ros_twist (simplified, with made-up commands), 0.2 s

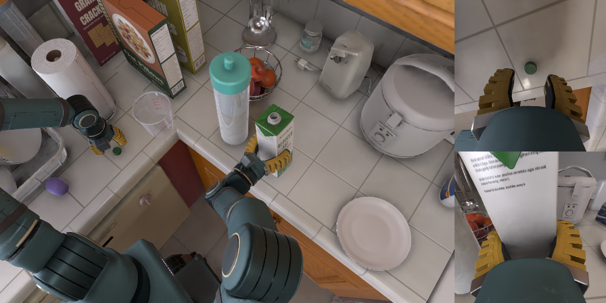R 594 134 1095, 99 12 -1, 12 -98 16, 63. L 253 497 993, 0 0 -100, 97 -26 0, 49. Camera 310 -79 1845, 22 34 -91, 77 -63 -5

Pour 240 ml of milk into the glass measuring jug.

right_twist: {linear: {x: -0.234, y: 0.008, z: 0.010}, angular: {x: -0.36, y: -0.04, z: -0.03}}
right_gripper: {position: 0.053}
left_twist: {linear: {x: 0.003, y: 0.006, z: 0.229}, angular: {x: -0.02, y: -0.01, z: 0.00}}
left_gripper: {position: 0.047}
